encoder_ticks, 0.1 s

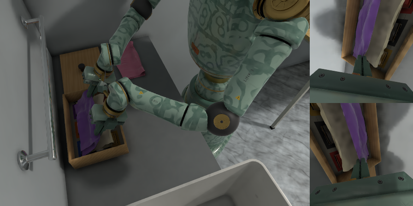R joints 51 3 -61 71 38 -90 -4, 591 -17 103, 54 -3 -84, 84 -3 54, 2. L joints 48 26 -56 85 47 -82 -20, 598 163 104, 54 -2 -84, -84 3 -54, 2. Torso joints 337. Base. Camera 540 583 782, -21 -55 -81, -94 35 -1
2633,2085,1356,2857,2482,1021,1997,2,2591,2341,1415,3019,2581,1116,1821,2,337,0,0,2048

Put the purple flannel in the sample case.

2608,2093,1345,2875,2462,1027,2013,0,2566,2350,1408,3037,2560,1126,1834,0,337,0,0,2048
